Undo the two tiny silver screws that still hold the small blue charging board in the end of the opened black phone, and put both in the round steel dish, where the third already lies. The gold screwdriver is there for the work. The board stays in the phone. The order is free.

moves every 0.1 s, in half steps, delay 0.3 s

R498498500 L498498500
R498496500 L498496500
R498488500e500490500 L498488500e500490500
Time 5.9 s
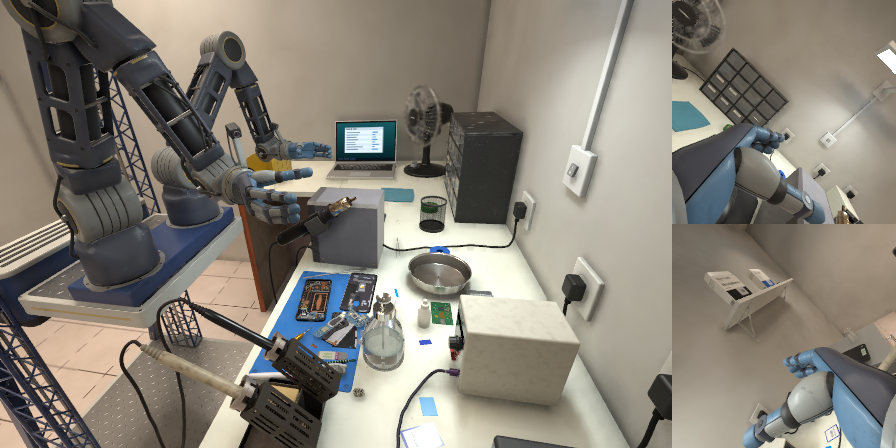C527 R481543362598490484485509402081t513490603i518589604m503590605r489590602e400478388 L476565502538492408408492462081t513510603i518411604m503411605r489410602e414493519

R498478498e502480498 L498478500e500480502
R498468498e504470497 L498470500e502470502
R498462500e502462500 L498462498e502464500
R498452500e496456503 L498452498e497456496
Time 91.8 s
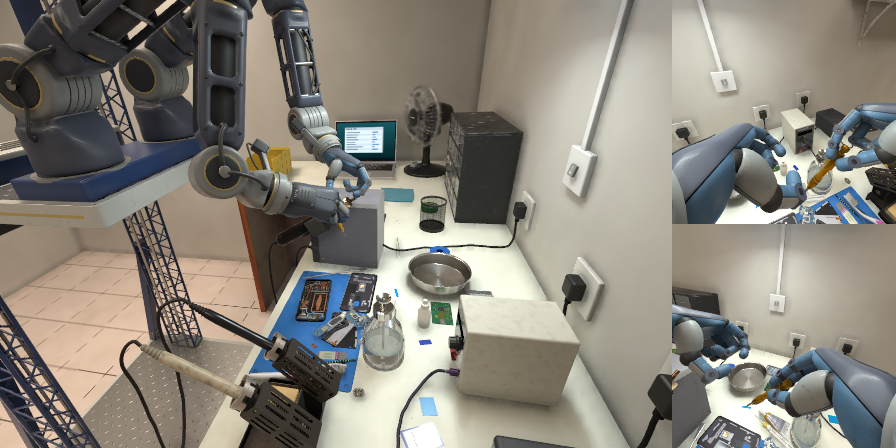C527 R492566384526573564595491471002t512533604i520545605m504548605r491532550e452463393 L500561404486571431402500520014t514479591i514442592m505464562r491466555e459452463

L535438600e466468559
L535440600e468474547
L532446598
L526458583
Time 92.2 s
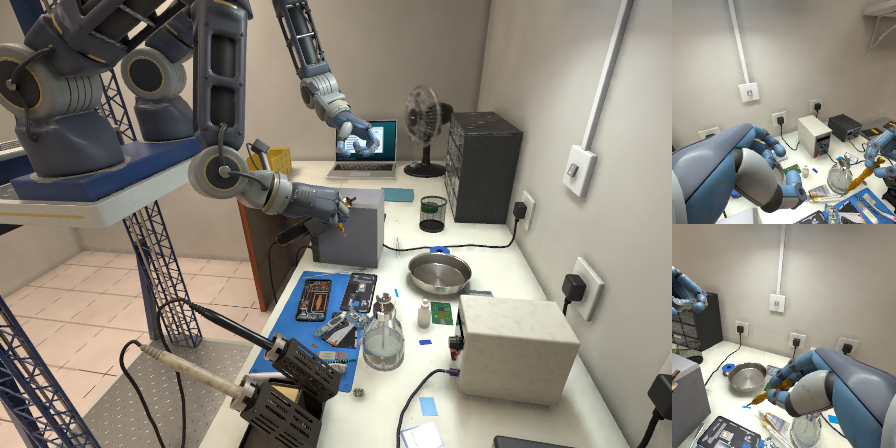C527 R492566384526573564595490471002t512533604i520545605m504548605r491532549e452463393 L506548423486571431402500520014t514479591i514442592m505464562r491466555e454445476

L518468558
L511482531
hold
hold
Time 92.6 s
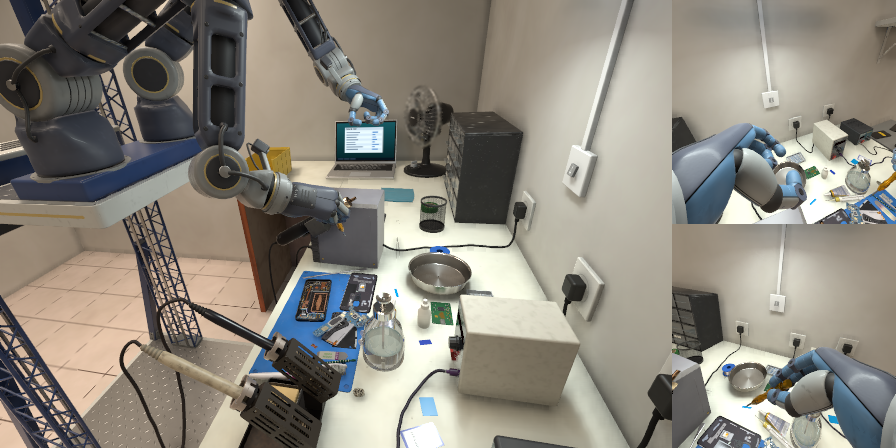C527 R492566384526573564595490471002t512533604i520545605m504548605r491532549e452463393 L514537445486571431402500520014t514479591i514442592m505464562r491466555e447440485

hold
hold
hold
L498500498
hold
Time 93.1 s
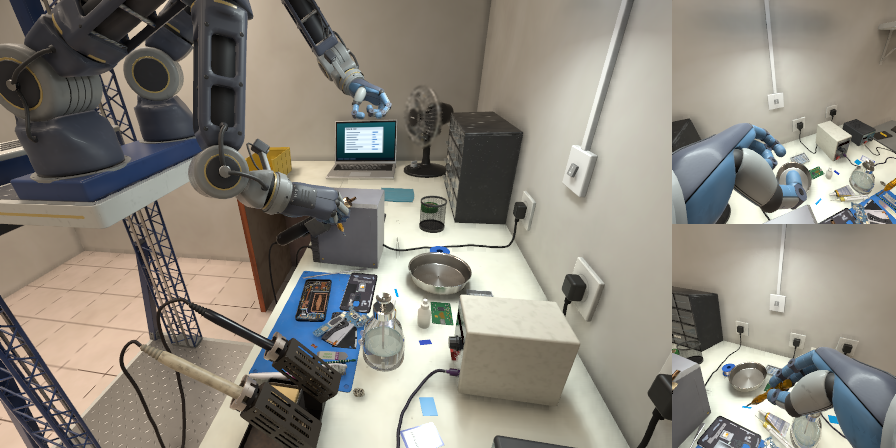C527 R492566384526573564595490471002t512533604i520545605m504548605r491532549e452463393 L515535447486571431402500520014t514479591i514442592m505464562r491466555e447440486

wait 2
R491510505486498504500
R481526511471498508500
R467550521456498514500
R453572523442498518500e513530607
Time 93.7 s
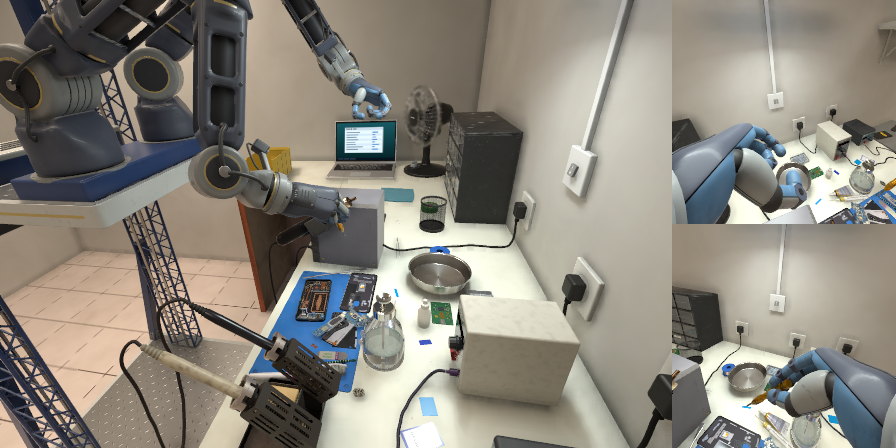C527 R492566384526573564595490471002t512533604i520545605m504548605r491532550e452463393 L515535447486571431402500520014t514479591i514442592m505464562r491466555e447440486

R441592523440496519500e520562622
R434602522448498518500e519590617
R436598515464498513500e517600587
R443584510479498507500e514594553
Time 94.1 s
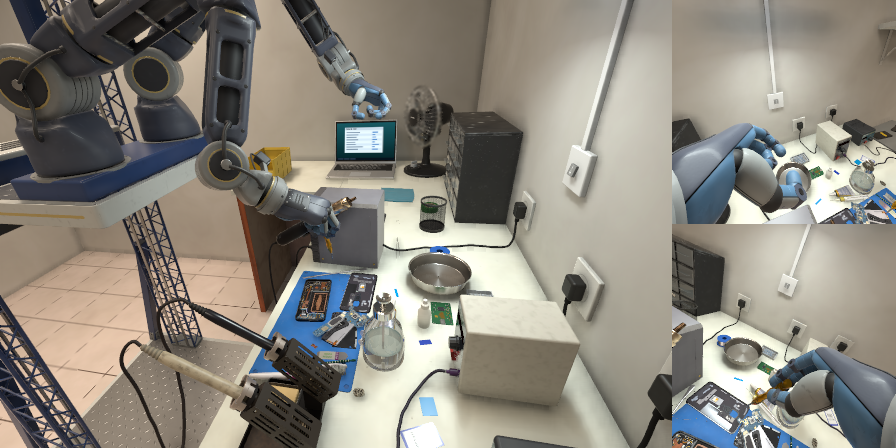C527 R485577387517591538597492476002t512533604i520545605m504548605r491532550e454465408 L515535447486571431402500520014t514479591i514442592m505464562r491466555e447440486

R458564504488500504500e510574525 L496498499
R470544502e506554513
R482522501
hold
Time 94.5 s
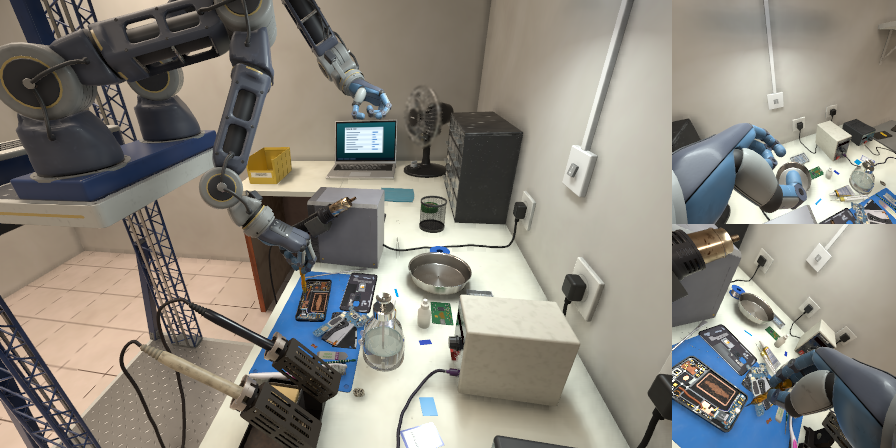C527 R471600389507599510598495480002t512533604i520545605m504548605r491532549e458489427 L515535447486571431402500520014t514479591i514442592m505464562r491466555e447440486

R498498500
L498498500
hold
Re494514527
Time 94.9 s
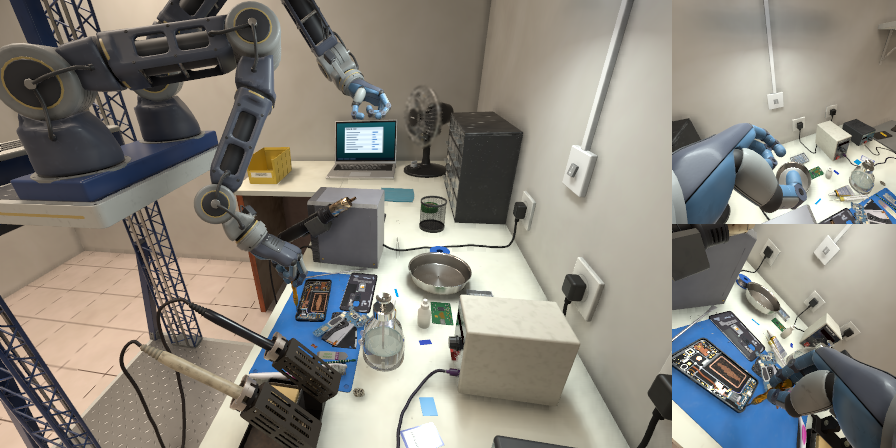C527 R468604389507599509598495480002t512533604i520545605m504548605r491532549e458493428 L515535447486571431402500520014t514479591i514442592m505464562r491466555e447440486

Re487530550
Re482538559
Re480542555
R498498500500508498500e481528549
R498498500500526498500e484504533
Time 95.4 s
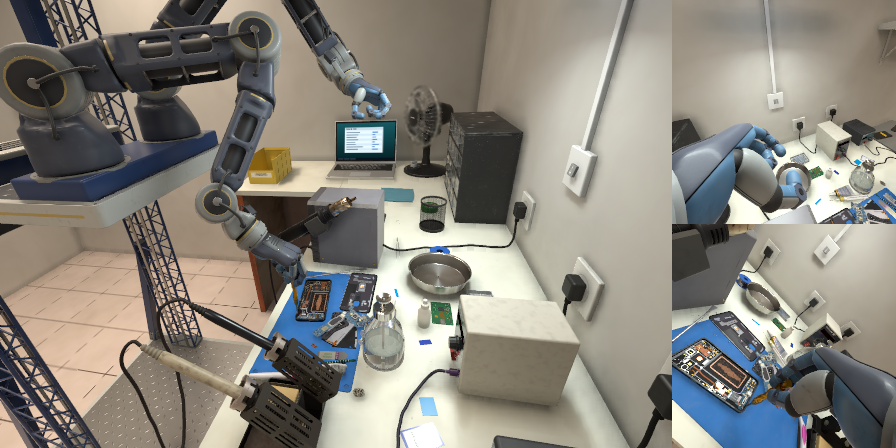C527 R468604389507599509598495480002t512533604i520545605m504548605r491532549e456498437 L515535447486571431402500520014t514479591i514442592m505464562r491466555e447440486

R498500500498548500500
R500498500498570500500
R498500500500588500500e470460545
R498498498500602500500e458470561
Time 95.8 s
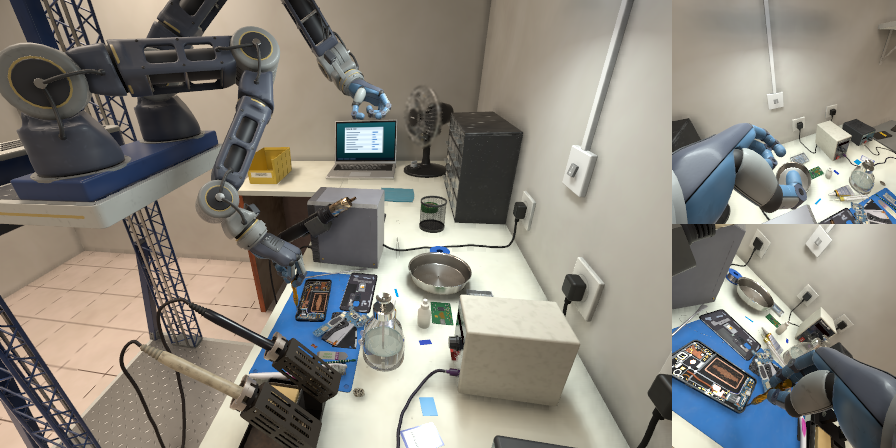C527 R468604389508599508594495467002t512533604i520545605m504548605r491532549e453501443 L515535447486571431402500520014t514479591i514442592m505464562r491466555e447440486

R498498500498606500500
R498498500498602502500
R498500502500596502500
R501500504502594500500e464554548 Le502500500
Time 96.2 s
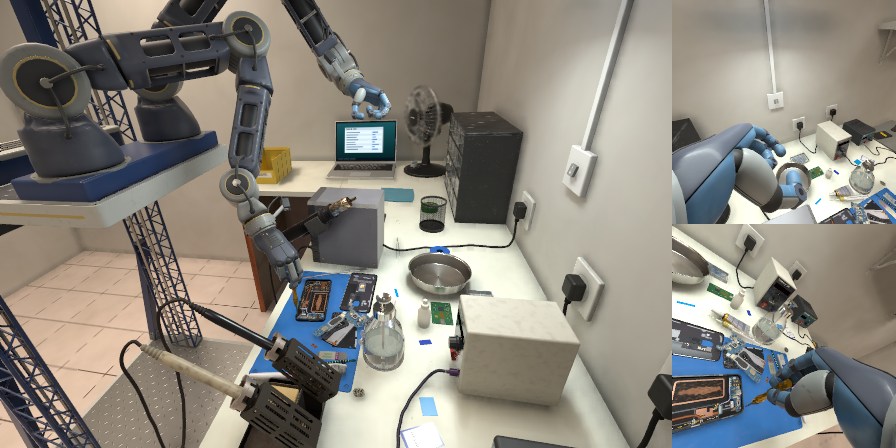C527 R468604388511599499544494410002t512533604i520545605m504548605r491532549e444492456 L515535447486571431402500520014t514479591i514442592m505464562r491466555e447440486

R502500502500596500500e492546513
R499496494498600502500 L498498498
R497498494500606502500
R497498496500600500500
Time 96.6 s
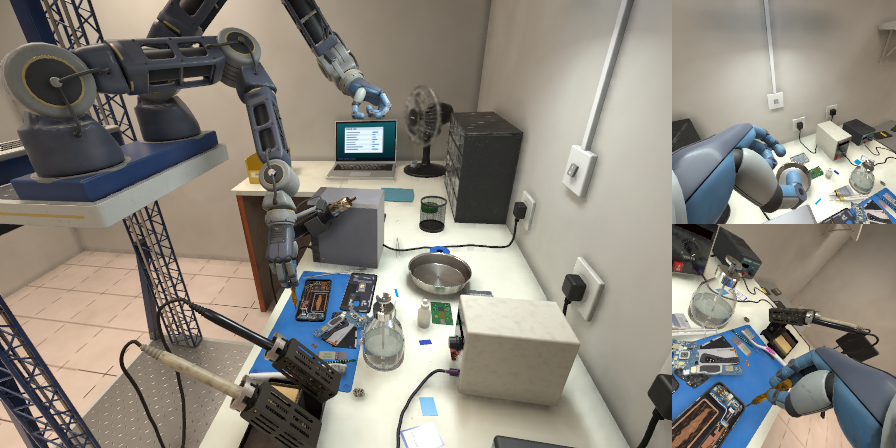C527 R468605389509599494482496402002t512533604i520545605m504548605r491532549e438499465 L515535447486571431402500520014t514479591i514442592m505464562r491466555e447440486

R497498496500588500500
R497498496500570502500
R498498498502550502500
R498498500502528500500 L498498500
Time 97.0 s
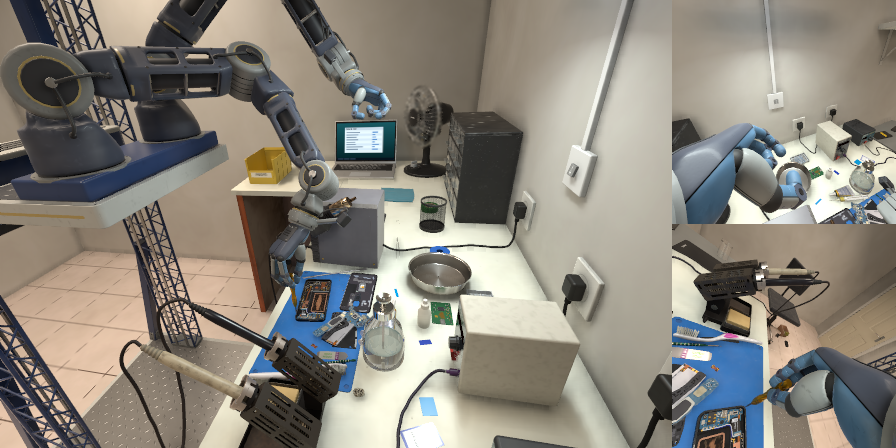C527 R468604388501599489416495446002t512533604i520545605m504548605r491532549e446507455 L515535447486571431402500520014t514479591i514442592m505464562r491466555e447440485

R498498500500512500500
R498498500500502500500
hold
hold
